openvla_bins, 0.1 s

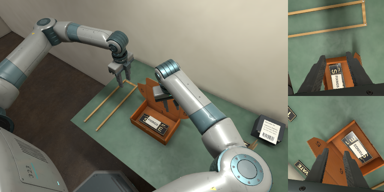R 130 54 774, 20 51 84, -97 20 11, 36. L -103 -78 898, 1 54 84, 59 -68 43, 49. Base. Camera 946, -9 -57 -81

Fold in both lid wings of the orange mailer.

137 125 129 121 115 111 72 139 128 135 128 127 129 89 128 128 128
